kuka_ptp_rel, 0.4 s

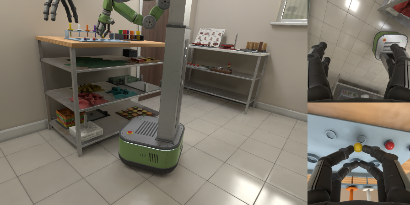R joints -25 -10 34 98 118 132 76, 481 -67 912, 34 -8 -94, 24 97 0, 14, tips 18 -16 147, 18 14 147, -18 7 144, -18 -7 144. L joints 51 -22 89 48 113 156 153, 333 505 986, 0 0 -100, 0 -100 0, 126, tips 18 74 147, 18 -74 147, -18 -74 147, -18 74 147. Torso joints 741. Base. Camera -342 1299 962, 25 -91 -34, -95 -29 7

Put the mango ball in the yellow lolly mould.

R: PTP_REL {A1 12.41, A2 -6.21, A3 4.45, A4 5.37, A5 1.81, A6 2.83, A7 -13.24}
R: GRIP(0.0)
L: PTP_REL {A1 0.00, A2 0.10, A3 -0.09, A4 -0.04, A5 0.02, A6 -0.02, A7 0.02}
